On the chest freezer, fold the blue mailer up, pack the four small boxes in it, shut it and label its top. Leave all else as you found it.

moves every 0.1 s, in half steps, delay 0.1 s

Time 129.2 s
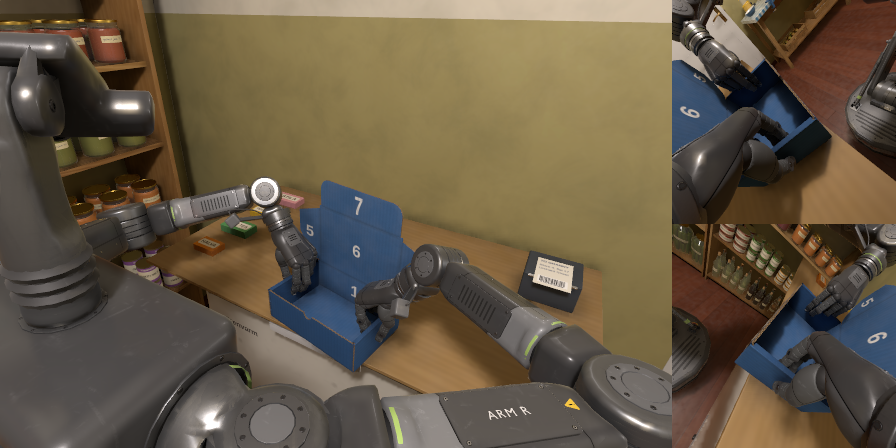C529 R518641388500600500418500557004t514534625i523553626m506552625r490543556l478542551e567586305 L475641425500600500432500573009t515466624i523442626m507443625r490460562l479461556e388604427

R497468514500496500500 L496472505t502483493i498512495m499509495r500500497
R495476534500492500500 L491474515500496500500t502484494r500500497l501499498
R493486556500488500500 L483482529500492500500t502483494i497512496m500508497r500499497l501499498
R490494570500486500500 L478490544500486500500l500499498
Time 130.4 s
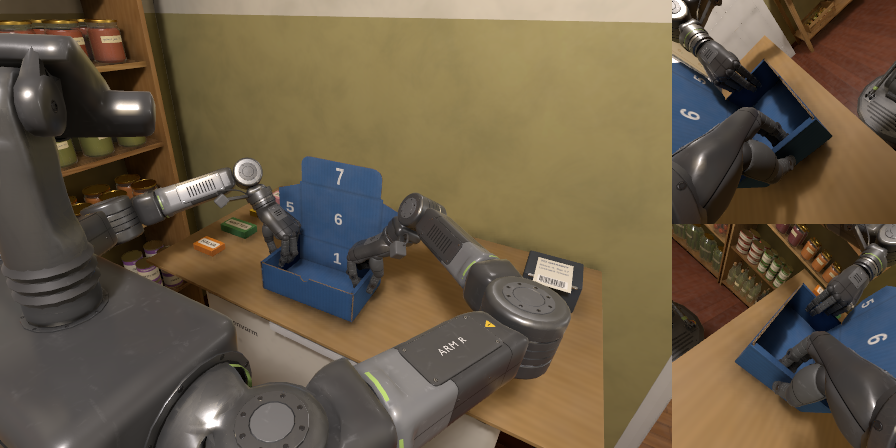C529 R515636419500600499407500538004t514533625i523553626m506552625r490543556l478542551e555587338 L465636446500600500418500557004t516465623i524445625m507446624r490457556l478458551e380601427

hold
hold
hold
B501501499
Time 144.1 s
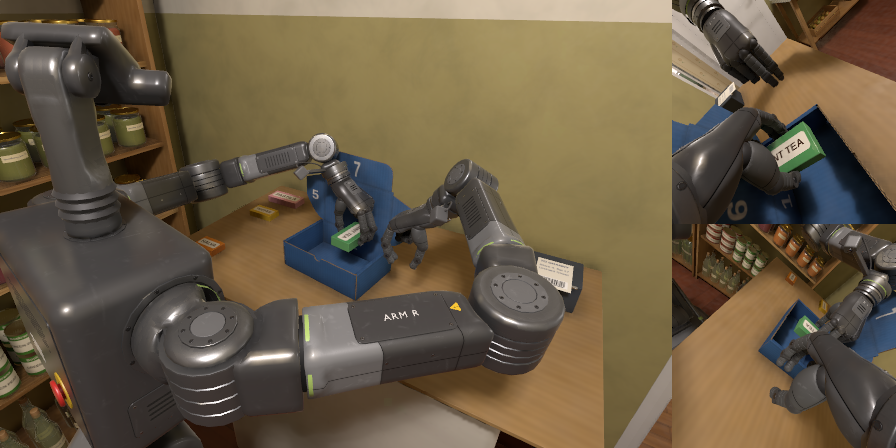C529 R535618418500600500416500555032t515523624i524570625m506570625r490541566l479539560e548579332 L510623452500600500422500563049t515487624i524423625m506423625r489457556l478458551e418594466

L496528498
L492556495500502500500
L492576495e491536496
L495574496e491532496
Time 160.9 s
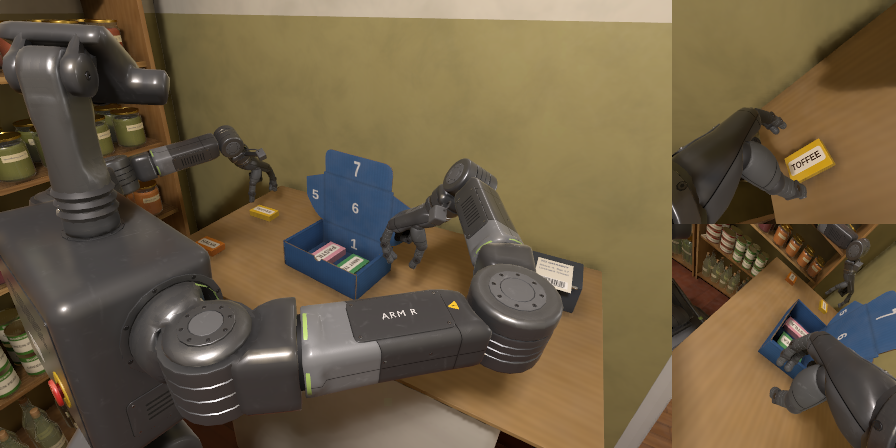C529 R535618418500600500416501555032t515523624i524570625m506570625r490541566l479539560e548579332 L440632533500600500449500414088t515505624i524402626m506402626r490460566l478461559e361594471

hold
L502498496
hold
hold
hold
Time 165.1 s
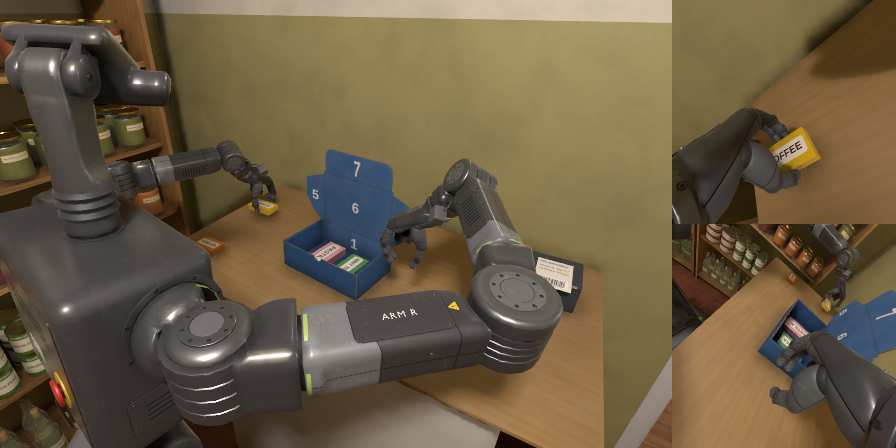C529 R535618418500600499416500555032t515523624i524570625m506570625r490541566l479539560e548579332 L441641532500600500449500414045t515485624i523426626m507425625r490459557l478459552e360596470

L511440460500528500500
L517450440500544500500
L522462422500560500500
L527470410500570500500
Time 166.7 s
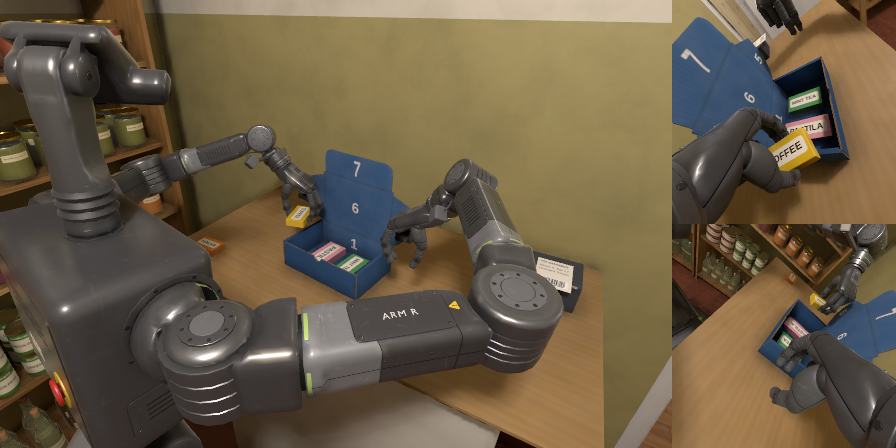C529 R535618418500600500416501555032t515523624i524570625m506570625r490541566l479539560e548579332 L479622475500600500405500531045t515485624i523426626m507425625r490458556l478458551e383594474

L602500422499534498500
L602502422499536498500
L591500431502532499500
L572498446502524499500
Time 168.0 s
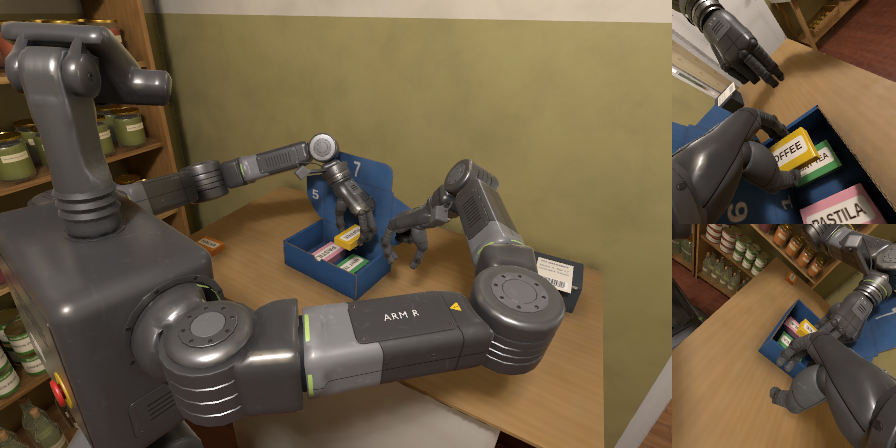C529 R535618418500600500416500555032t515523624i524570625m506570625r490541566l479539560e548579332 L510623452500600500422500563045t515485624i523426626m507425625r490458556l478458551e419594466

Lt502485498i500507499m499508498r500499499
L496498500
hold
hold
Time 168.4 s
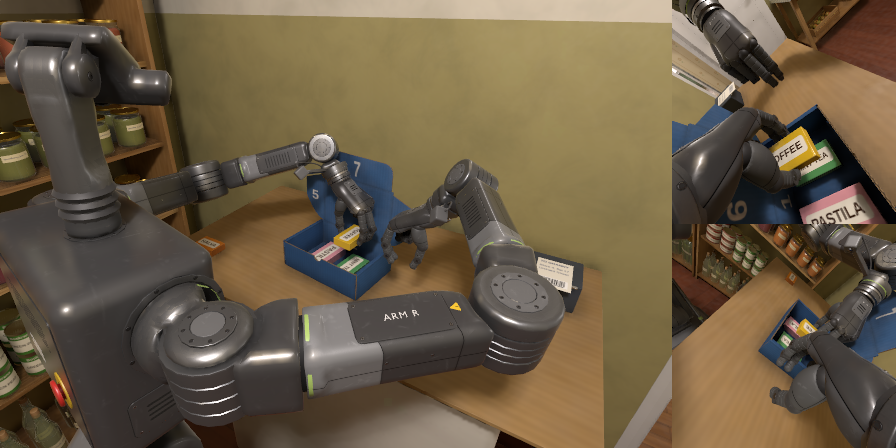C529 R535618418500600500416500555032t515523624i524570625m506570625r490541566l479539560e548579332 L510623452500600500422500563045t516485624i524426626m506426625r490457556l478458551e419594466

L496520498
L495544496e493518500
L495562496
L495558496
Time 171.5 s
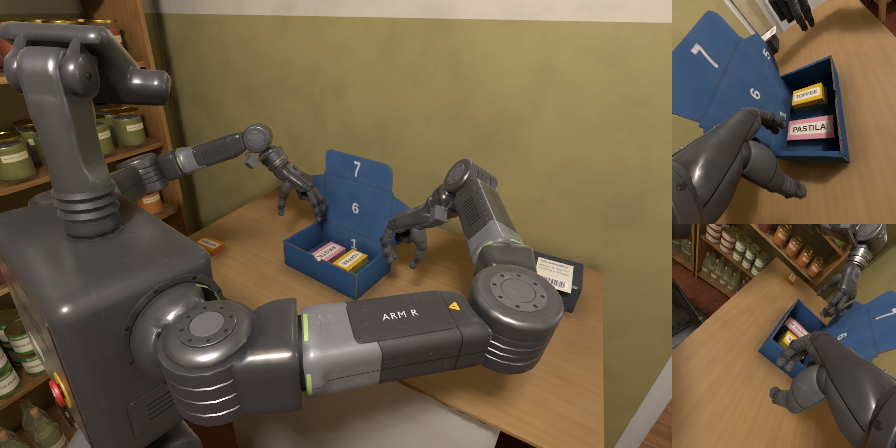C529 R535618418500600500416500555032t515523624i524570625m506570625r490541566l479539560e548579332 L473621479500600500401500515088t515505625i524402626m506402625r490460566l479461559e378593474

L391504563500452500500
L390506547500450500500
L387512523501444502500
L385518501501440502500
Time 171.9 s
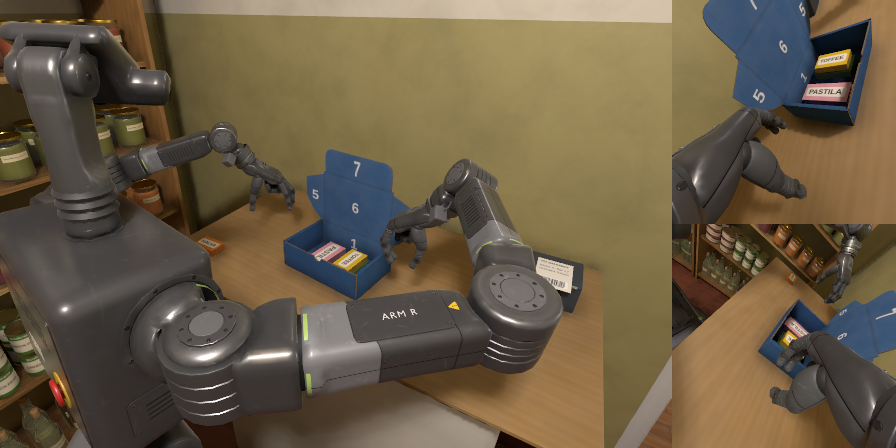C529 R535618418500600500416500555032t515523624i524570625m506570625r490541566l479539560e548579332 L452623491501600500402501481088t515505625i524402626m506402625r490460566l479461559e357592470

L384522480500434500500
L382526465500432500500
L379528458498430501500
L384530457498430501500
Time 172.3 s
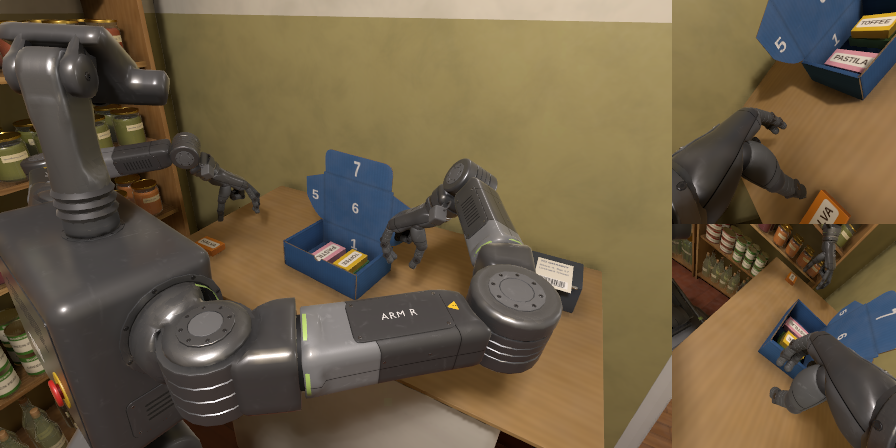C529 R535618418500600500416500555032t515523624i524570625m506570625r490541566l479539560e548579332 L428628487501600501419501441088t515505625i524402626m506402625r490460566l479461559e334587458

L404524463498440501500
L431516472500456500500
L463508486500476500500
L487502494
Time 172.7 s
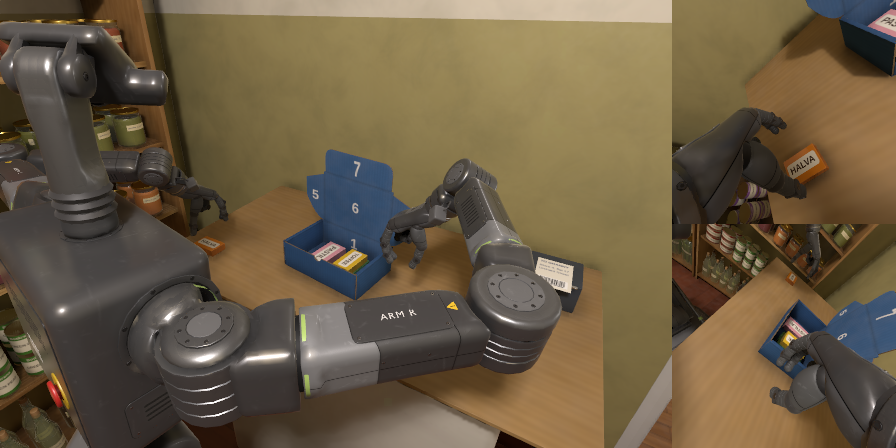C529 R535618418500600500416500555032t515523624i524570625m506570625r490541566l479539560e548579332 L411632481501600501446501416088t515505625i524402626m506402625r490460566l479461559e320578445

hold
L502498499
hold
L499512498t500497500i500503500m500505500
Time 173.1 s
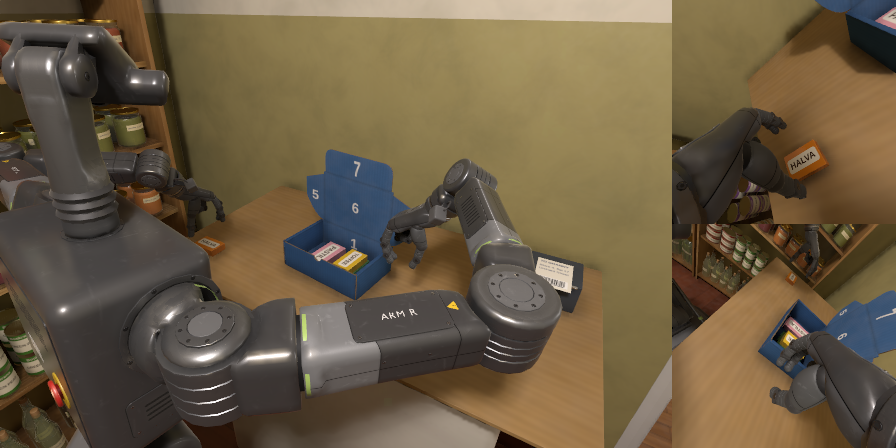C529 R535618418500600499416501555032t515523624i524570625m506570625r490541566l479539560e548579332 L410632481500600500447500415088t515505625i524402626m506402625r490460566l479461559e319577444

L497536499
L497554499498498501500t500497500m500505500
L497558499t500497499i500503499m500505500
L499552498m500505500
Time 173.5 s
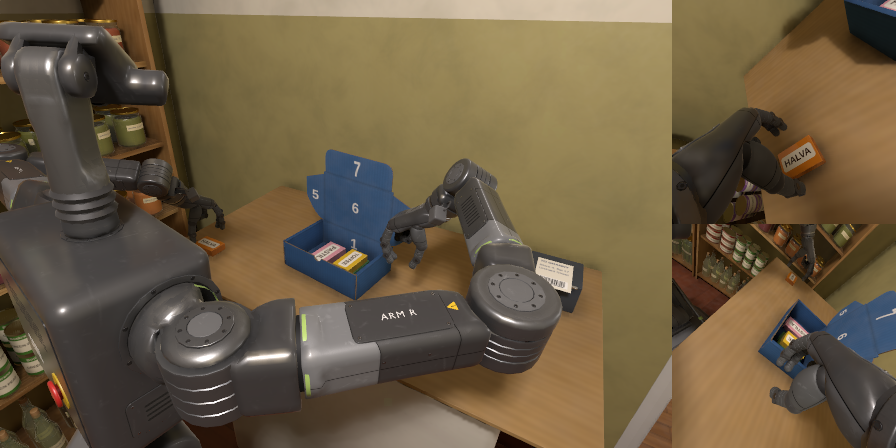C529 R535618418500600500416501555032t515523624i524570625m506570625r490541566l479539560e548579332 L410640481500600499448500415081t515502625i524405626m506407625r490460566l479461559e320578444

L499546498t500497500i500503500m500505500
L501532497t500495500i500505500m500505500
L499516498t500494500i500506500m500505500
Lm500505500
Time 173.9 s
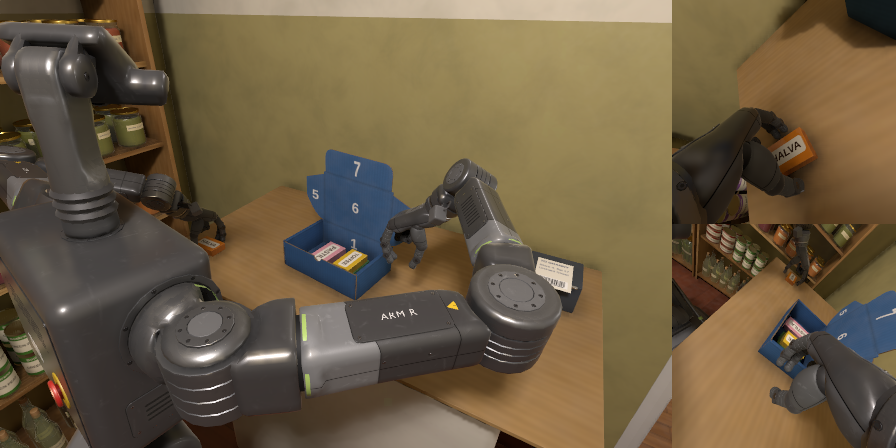C529 R535618418500600500416501555032t515523624i524570625m506570625r490541566l479539560e548579332 L409648481500600499448499415070t515497624i524410625m506413625r490460566l479461559e321579446

Lt500495500i500505500m500505500
Lt500495500i500506500m500505500
Lt500495500m500505500
Lt500495500i500505500m500505500
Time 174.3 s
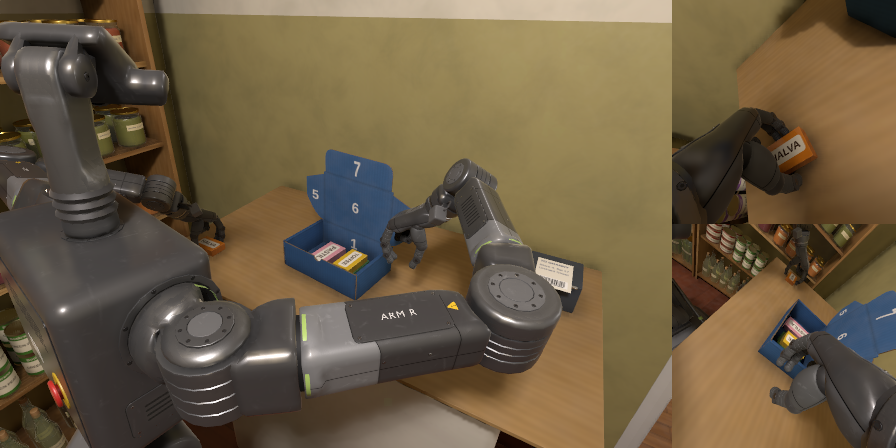C529 R535618418500600500416501555032t515523624i524570625m506570625r490541566l479539560e548579332 L409649481500600499448500415057t515491624i524417625m506419625r490460566l479461559e321579446

Lt500496500i500505500m500505500
Lt500496500i500505500m501505500
Lt500496500i500505500m501505500
Lt500501500i500505500m500500499
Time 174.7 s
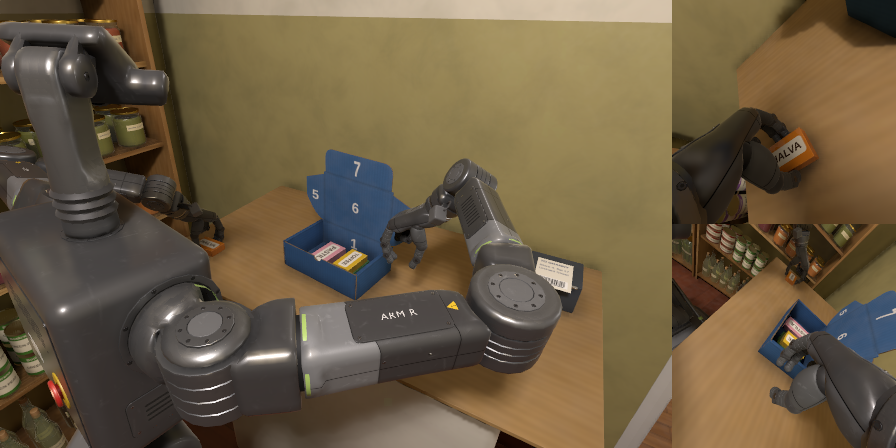C529 R535618418500600500416501555032t515523624i524570625m506570625r490541566l479539560e548579332 L409648481500600499448500415049t515487624i524422625m506424626r490460566l479461559e321579446

L502498499i500505500
Lt500494500i500501500m500503499
Lt501487499i499502499m500506499r500500497l500500498
Lt501482498i499504499m500508499
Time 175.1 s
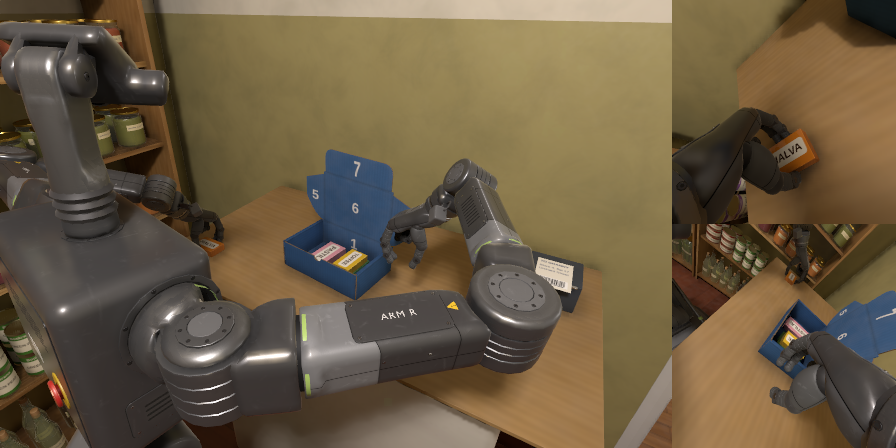C529 R535618418500600500416501555032t515523624i524570625m506570625r490541566l479539560e548579332 L409649481500600499448500415048t515488624i524426626m506425625r490460566l479461559e321579446

Li499506499l501500497
Li500508499m500509498r500500497
Ll501500498
Lr500500497l500500498
L501498497
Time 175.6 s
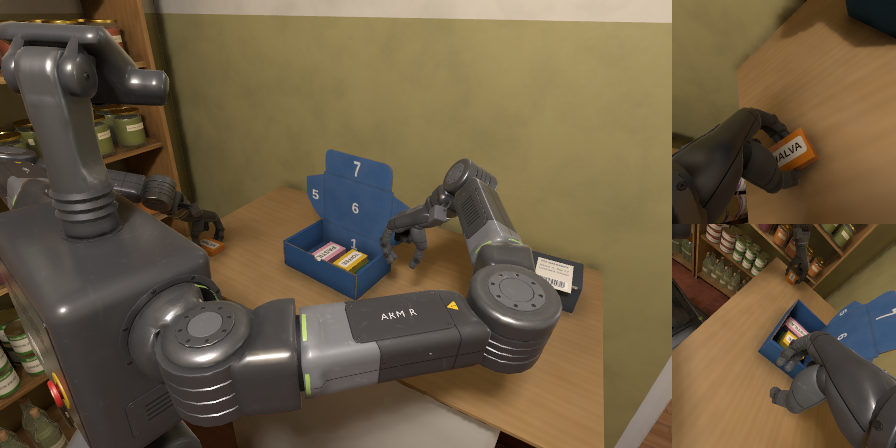C529 R535618418500600500416501555032t515523624i524570625m506570625r490541566l479539560e548579332 L409648481500600499448500415045t515485624i524426625m507426625r491460561l480461556e321579446

L502498496i499506499r500500497l500500498
hold
Lr499499497l500499498
L502498499
hold
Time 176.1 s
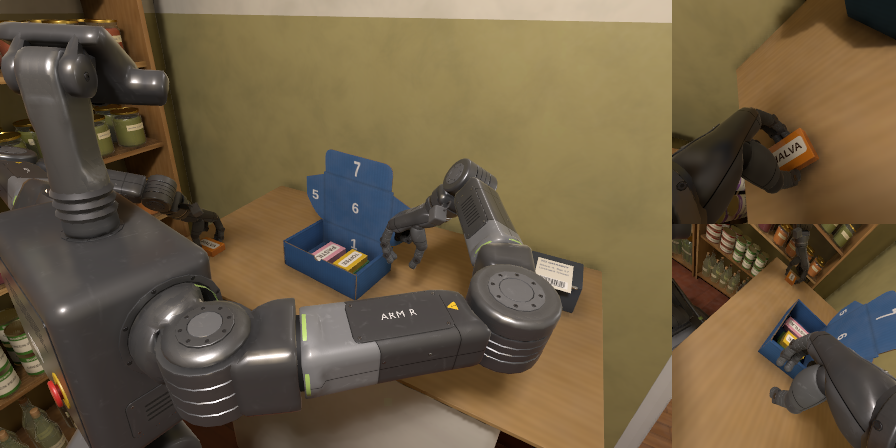C529 R535618418500600500416501555032t515523624i524570625m506570625r490541566l479539560e548579332 L410648481500600499448500415045t515485624i524425625m507426625r490460558l479460553e321580446

L500494500r500499499l500499499
L500482500
L499464498
L501442497t501485498r500499499l500499499
L503426498501502502500
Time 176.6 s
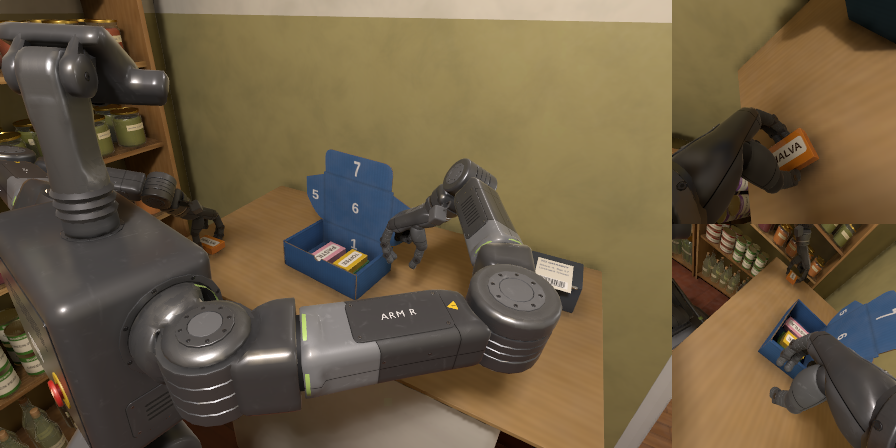C529 R535618418500600499416501555032t515523624i524570625m506570625r490541566l479539560e548579332 L410646481500600499448500415045t515485624i524425625m507426625r490458557l478459552e321579446

L515422502502510499500
L533432508500522500500
L558446518500542500500
L582460526500558500500
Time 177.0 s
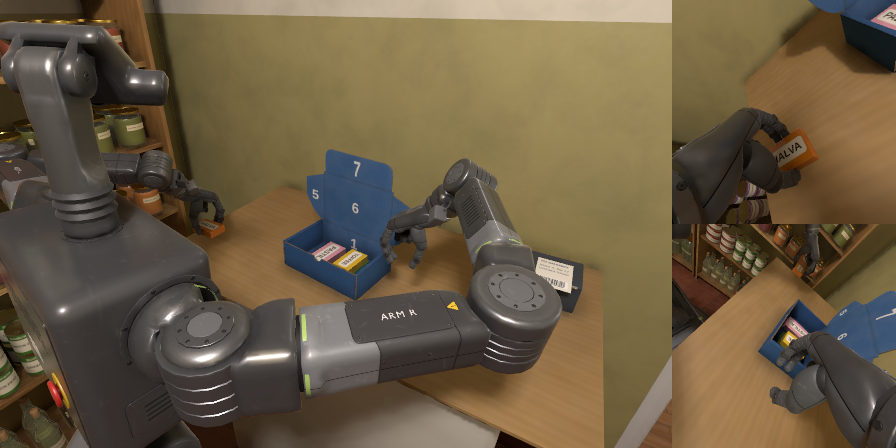C529 R535618418500600500416501555032t515523624i524570625m506570625r490541566l479539560e548579332 L412632481500600500443500418045t515485624i524425625m507426625r490458556l478458551e321578445

L601470534500570500500e570542570
L609474535500574500500e586540574
L613474533502578499500
L611478527502578499500
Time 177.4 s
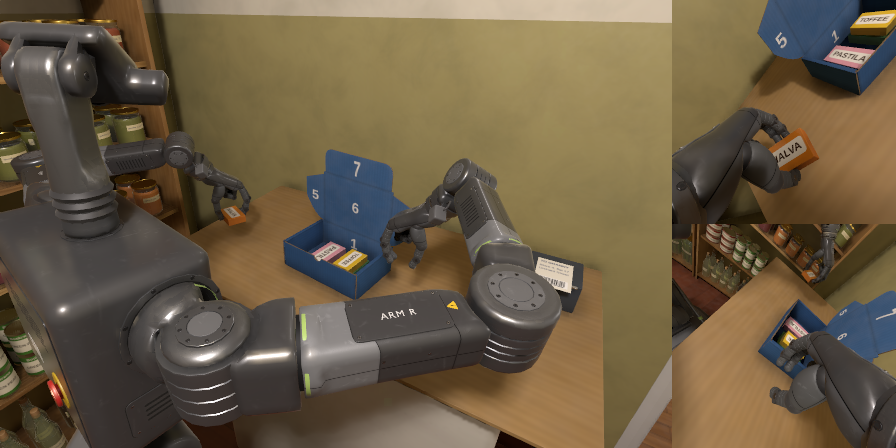C529 R535618418500600500416501555032t515523624i524570625m506570625r490541566l479539560e548579332 L430626488500600499414499450045t515485624i524425625m507426625r490458556l478458551e334586458

L611480511502574499500
L611486492502570499500
L609492467502564499500
L609496448502558499500e617510528
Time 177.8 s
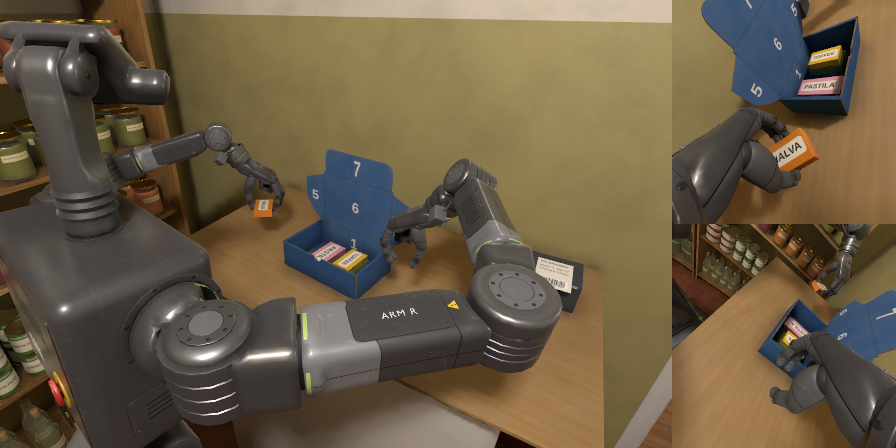C529 R535618418500600499416501555032t515523624i524570625m506570625r490541566l479539560e548579332 L452623491500600499400500498045t515485624i524425625m507426625r490458556l478458551e357592470

L607498433502554499500
L607500426502552499500
L608502423502552499500
L604502425502550499500
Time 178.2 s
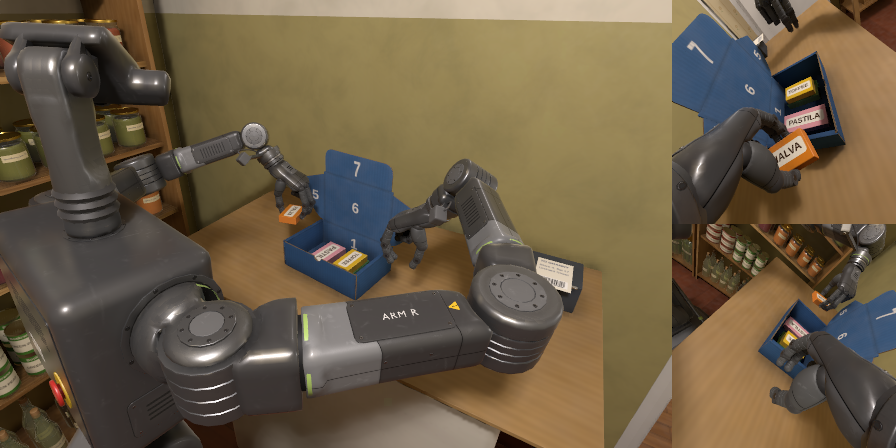C529 R535618418500600499416501555032t515523624i524570625m506570625r490541566l479539560e548579332 L474623479500600500406500535045t515485624i524425625m507426625r490458556l478458551e380594474

L588500438500542500500
L563500454499530498500e580494488
L532498475499516498500
L508498490
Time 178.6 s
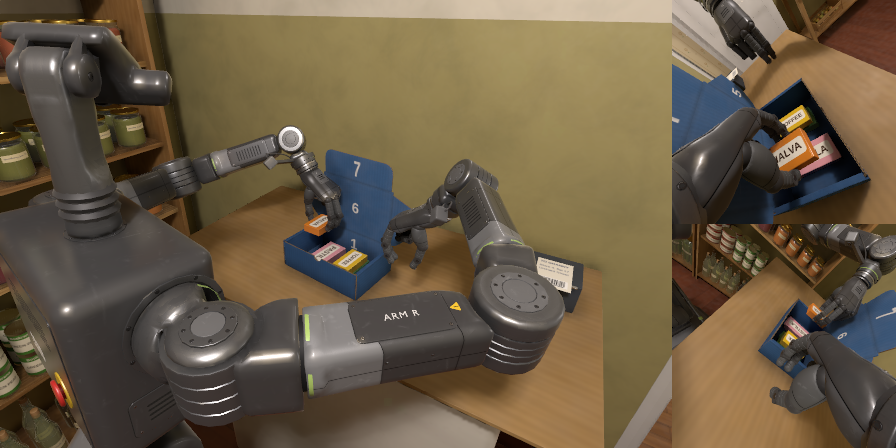C529 R536618418500600500416500555032t515523624i524570625m506570625r490541566l479539560e548579332 L492623467500600500421500561045t515485624i524425625m507426625r490458556l478458551e401595472

hold
L497498499
hold
hold
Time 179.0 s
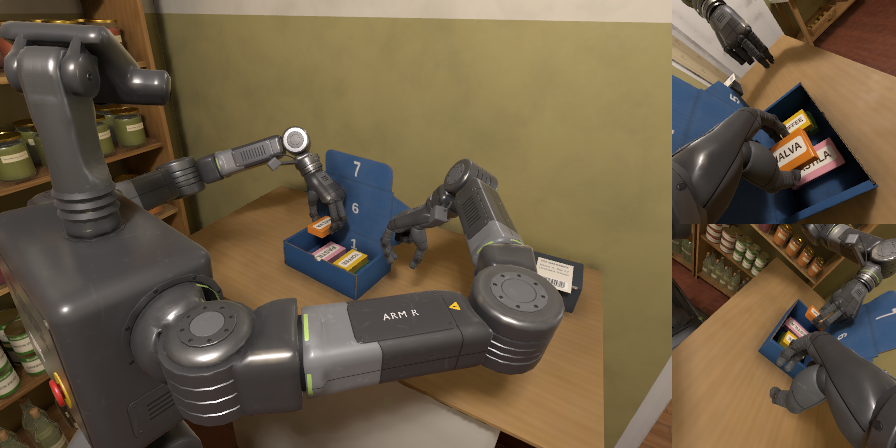C529 R535618418500600500416500555032t515523624i524570625m506570625r490541566l479539560e548579332 L493623466500600500422500563045t515485624i524425625m507426625r490458556l478458551e402594472

L497522499
L496546500
L494562499
L497560499
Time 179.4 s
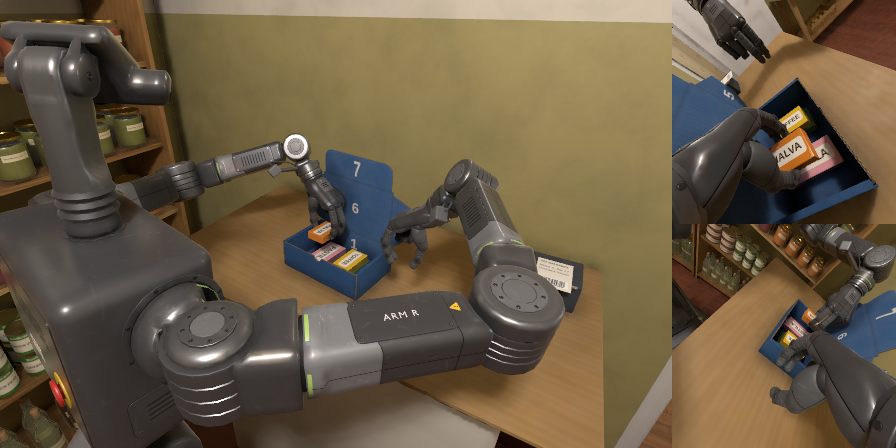C529 R535618418500600500416500555032t515523624i524570625m506570625r490541566l479539560e548579332 L493629466500600500422500563045t515485624i524425625m507426625r490458556l478458551e402597472

L497556499
L497548499
L499534498
L499522498
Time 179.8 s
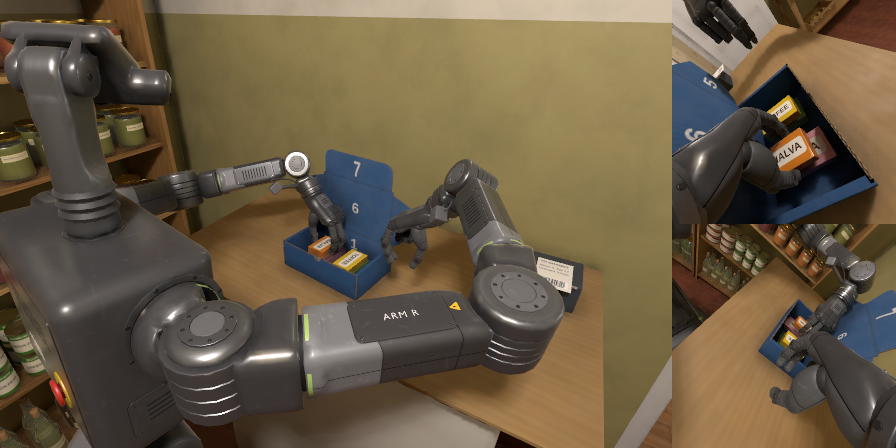C529 R535618418500600500416500555032t515523624i524570625m506570625r490541566l479539560e548579332 L493640466500600499422500563045t515485624i524425625m507426625r490458556l478458551e401602471

L499508498
hold
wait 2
L497498499500502500500
L497500499t501492499i500503500m499505499
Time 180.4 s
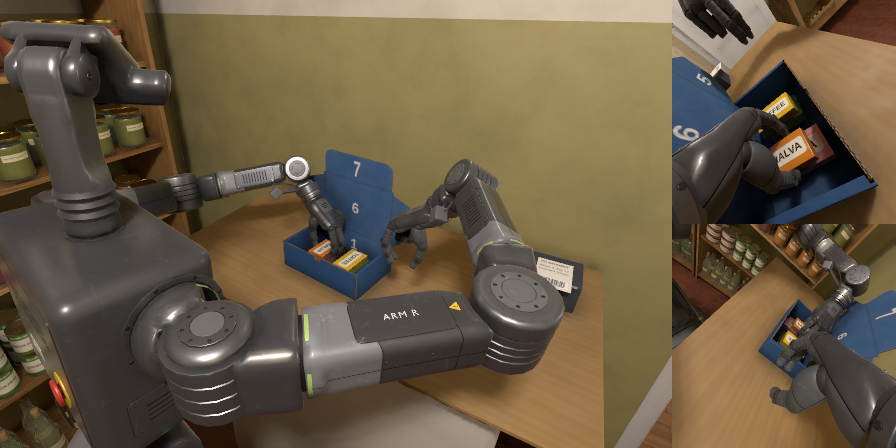C529 R535618418500600500416500555032t515523624i524570625m506570625r490541566l479539560e548579332 L493642466500600500422500563045t515485624i524425625m507426625r490458556l478458551e401604470

Lt500501500i500501500m500501500
L499502498i500499500m500499500
L499500498t500501500i500498500m500498500
R495488503503508501500 Lt500501500i500497500m500497500
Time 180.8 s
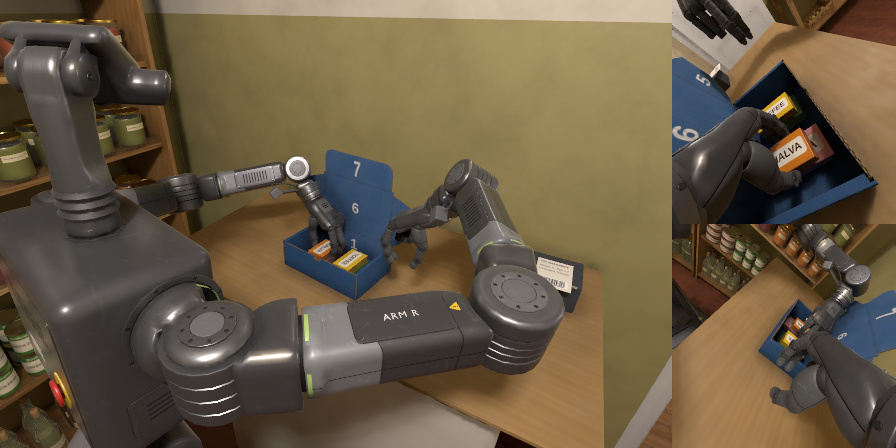C529 R535618418500600500416500555032t515523624i524570625m506570625r490541566l479539560e548579332 L493642466500600500423500563048t515487624i524425625m507425625r490458556l478458551e401604470

R491470513503522501500 L497496499t500502500i500497500m500497500
R486442523506540501500 L497474499t500508500i500491500m500490500r500500503l501502502
R480418532507558500500 L497436499t500512500i500486500m500486500r500501503l500501503e503466508
R477402538510572501500 L496408500500498500500t500514500i500484500m500484500r500502507l501502506
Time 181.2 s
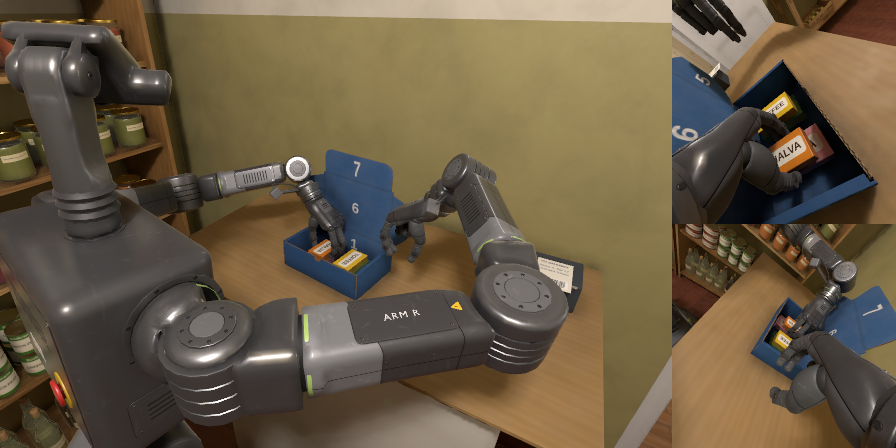C529 R535615420500600501422499562032t515523624i524570625m506570625r490541566l479539560e548577331 L493642466500600500423500563052t515489624i524422625m506422625r490458556l478458551e401604470

R473396540510576501500 L494400501498496501500t500508500l500501504
R474396542508576502500e487428501 L480416510490484504500
R473398543508576502500e480418513 L460436523479468504500r500500502l500500502
R471402549508576502500e473416524 L436460538468452506500r500500502
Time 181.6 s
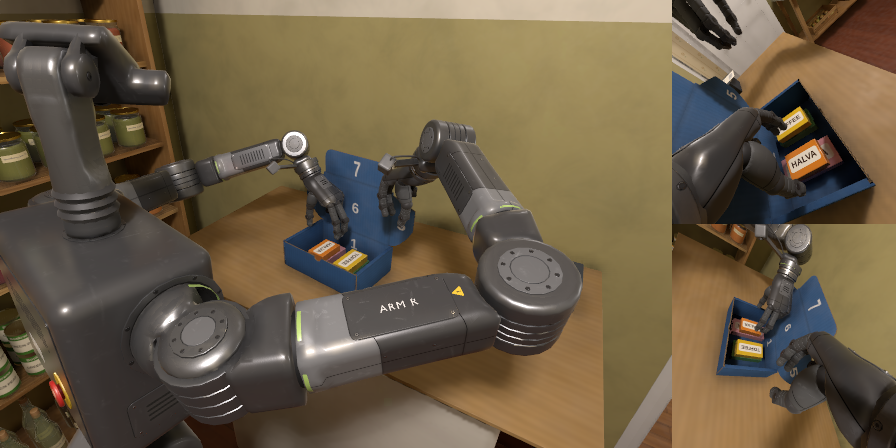C529 R530594428502600507464494593032t515523624i524570625m506570625r490541566l479539560e547566329 L492624467499600498420501560083t515503625i524404626m507405625r490460563l478460556e401595472

R467412553508572502500e466420540 L421478547462442507500r500500502
R463424566508568502500e457424563 L414488551459434509500r500500502l500500501
R460442579508562502500e447430581 L411490553456432509500
R457464593508556502500e437442599 L409492550454432510500
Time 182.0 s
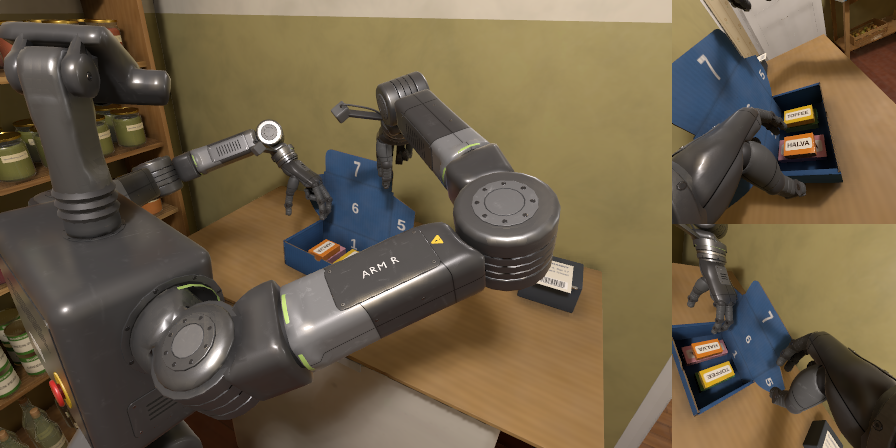C529 R525577439505599511512488599032t515523624i524570625m506570625r490541566l479539560e541549336 L478618474500597474404507526083t515502625i524404625m507404625r490460565l478460558e384595474

R453476602507550500500 L410490552456432509500l501500501
R449484607506546501500 L412492548456432509500
R448488610506546501500 L415492546456432509500l501501501
R458496595506540501500 L427488541454432510500
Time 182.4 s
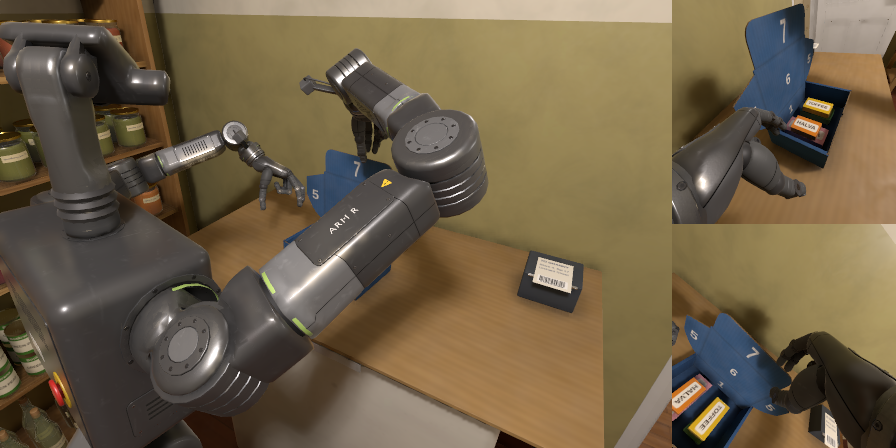C529 R516571459509599513545485588032t515523624i524570625m506570625r490541566l479539560e527540357 L461617484513585449402502478083t515502625i524404625m507404625r490460566l479460559e363596471

R474512564504526500500e432502573 L447482536454432510500e430476475
R491516531503514501500 L474478526457432510500
R501510509 L502474518457432510500
L525470513457430510500
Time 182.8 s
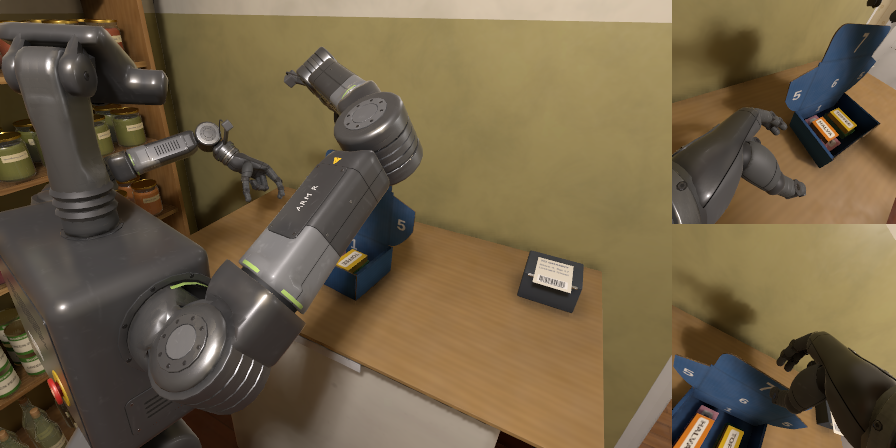C529 R510572474511599513562483577032t515523624i524570625m506570625r490541566l479539560e513540372 L450614491536568436423483439083t515502625i524404625m507404625r490460566l479461560e349592467

L540468508454432510500
L549462507454430510500
L554462504456430509500
L550466501460438508500
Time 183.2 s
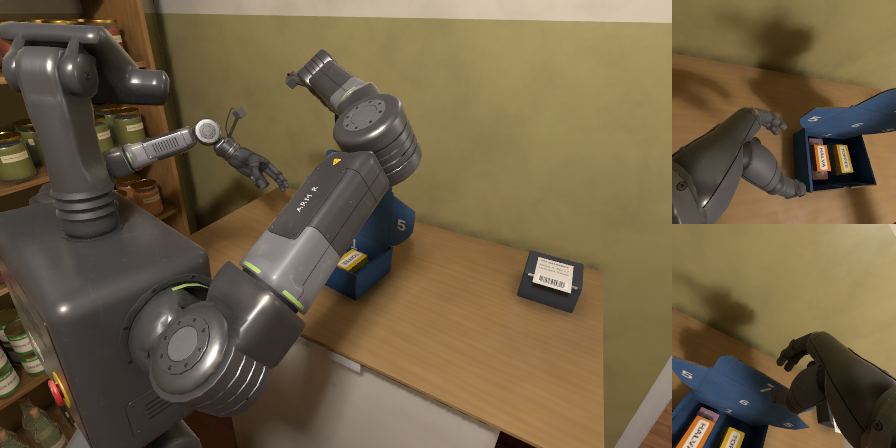C529 R510573474511599513562483576032t515523624i524570625m506570625r490541566l479539560e513540373 L458607494561553441459457420083t515502625i524404625m507404625r490460566l479461560e349590467

L540474501468450506500
L528480499479466504500
hold
hold
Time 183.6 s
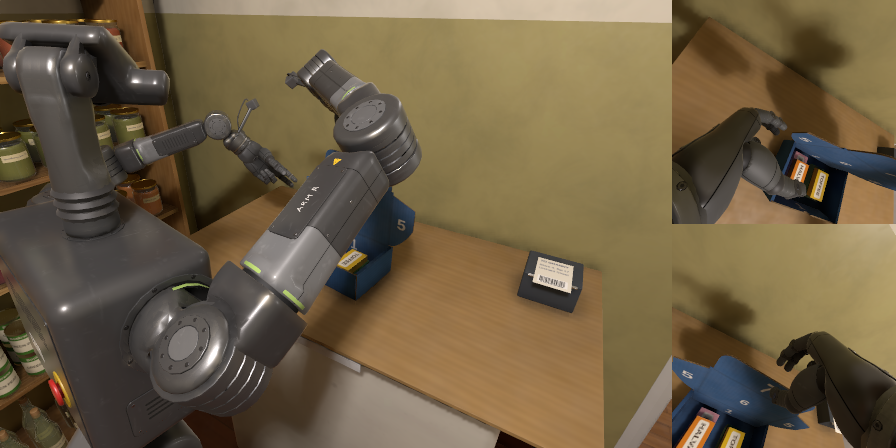C529 R510573474511599513562483577032t515523624i524570625m506570625r490541566l479539560e513540373 L467602495577544454489438422083t515502625i524404625m507404625r490460566l479461560e356588470

hold
L498498497500500500500
hold
R504496495
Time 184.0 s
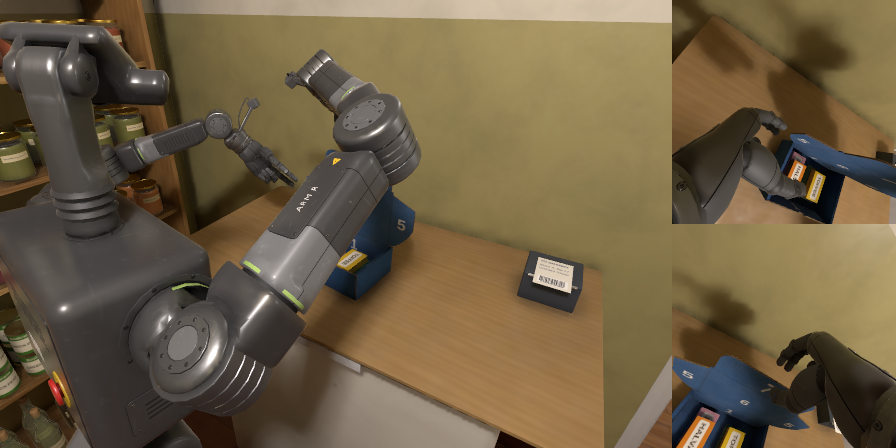C529 R510573475511599513562483577032t515523624i524570625m506570625r490541566l479539560e513540373 L467602495578544455491437423083t515502625i524404625m507404625r490460566l479461560e356587470

L501498497
hold
R500498496
hold
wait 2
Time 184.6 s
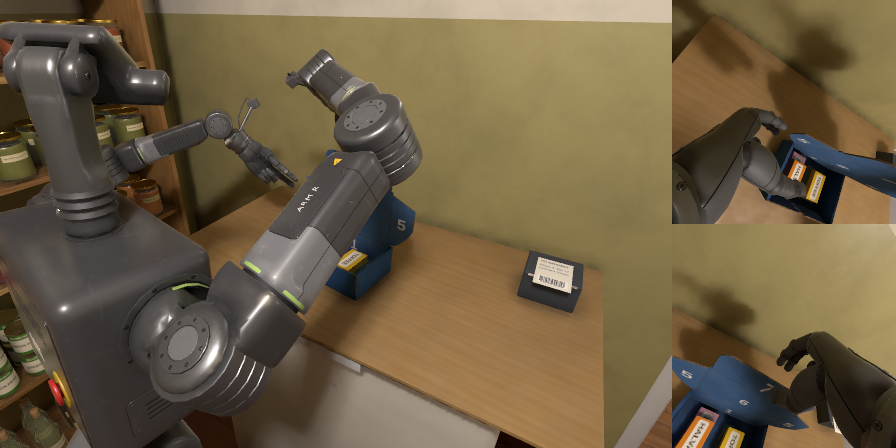C529 R510573474511599513562483577032t515523624i524570625m506570625r490541566l479539560e513540373 L467602495578544455491437423083t515502625i524404625m507404625r490460566l479461560e356587470

Lt517491501i500492498m500496500r500500501
Lt546465495i501475491m499486499r499500517l500501504
Lt557438478i502465482m499465494r496473548l496493529
Lt538420459i502466479m498456485r491422546l488459544
Lt499425455i501478483m498463482r493402516l477425526
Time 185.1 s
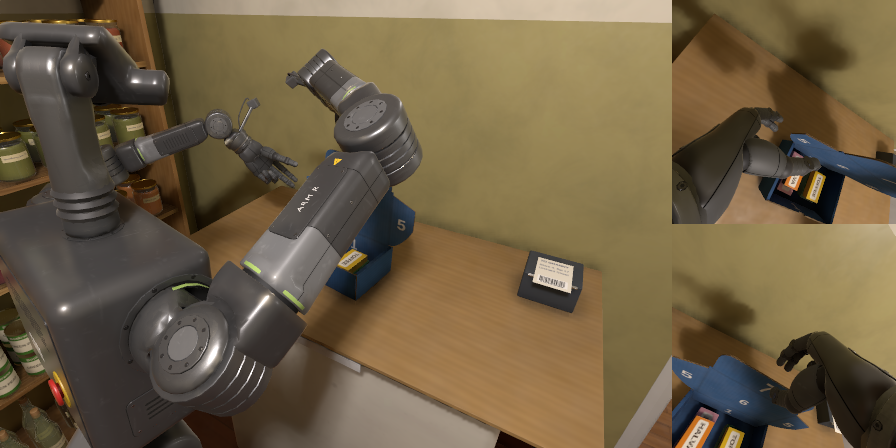C529 R510573474511599513562483577032t515523624i524570625m506570625r490541566l479539560e513540373 L467602495578544455491437423078t547484625i525388621m506395625r490461576l479462562e356587470

Lt483452469m499481487r496425488l482427499
Lt481476484i500495495m500490491r500467482l493456484
Lt491492494i501496495m500494493r500490492l501487491
R501500497t500502500i500498500m500498500 Lt495497498m500495495r500494495l502494494
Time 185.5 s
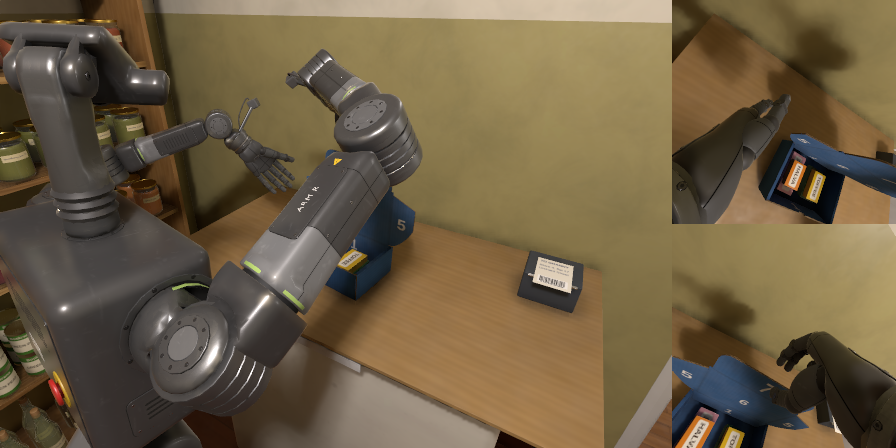C529 R510573474511599513562483577032t515523624i524570625m506570625r490541566l479539560e513540373 L467602495578544455491437423029t560399576i526359600m504351607r482362604l458384592e356587470

R501512497t500505500i500496500m500495500 Li500498497r500495496l502495495
R502526499 Li500498497
R504534500t500504500i500496500m500495500 Lt500500501
R506532501t500504500i500496500m500495500
